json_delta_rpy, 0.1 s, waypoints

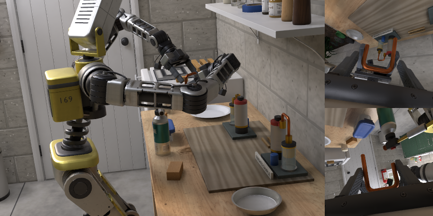R 438 -17 312, -43 76 -48, -87 -50 0, 73. L 428 0 340, 35 -62 -70, 87 50 0, 87. Base. Camera -172 -1690 772, 26 92 -29, 95 -30 -8

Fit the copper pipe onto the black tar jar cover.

{"right": {"position": {"x": 0.4, "y": -0.4, "z": -0.7}, "rotation": {"roll": -0.5, "pitch": -0.3, "yaw": -0.1}, "grip": 0.59}, "left": {"position": {"x": -0.4, "y": 0.3, "z": 0.4}, "rotation": {"roll": 0.4, "pitch": 0.2, "yaw": 0.6}, "grip": 0.60}, "base": {"forward": 0.7, "left": -0.1, "turn_left": 0.0}}
